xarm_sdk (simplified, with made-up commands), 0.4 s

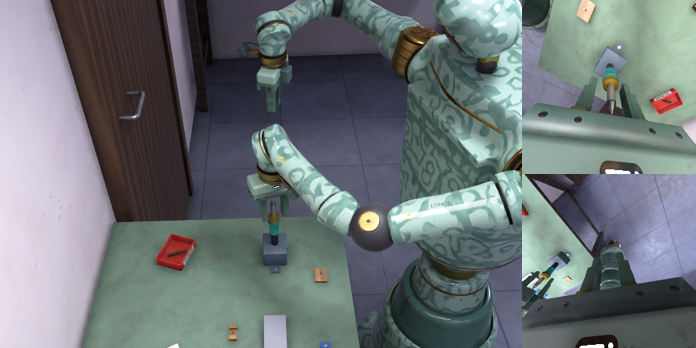R 365 -385 1079, 0 -1 -100, -58 -81 1, 26. L 448 -128 952, 0 -1 -100, 100 6 0, 40. Base. Camera 714 791 1932, -19 -72 -67, -96 28 -4
right.set_servo_cartesian([364.8, -385.2, 1078.9, 179.6, -0.4, -35.8])
right.set_gripper_position(201)
left.set_servo_cartesian([448.3, -128.3, 952.1, 179.9, 0.3, 93.2])
left.set_gripper_position(309)
base.move(0.0, 0.0, 0.0)

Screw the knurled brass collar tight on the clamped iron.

right.set_servo_cartesian([364.7, -385.2, 1078.9, 179.7, -0.5, -35.8])
left.set_servo_cartesian([448.4, -127.8, 1020.5, 179.9, 0.3, 93.2])
base.move(0.1, 0.0, 0.0)
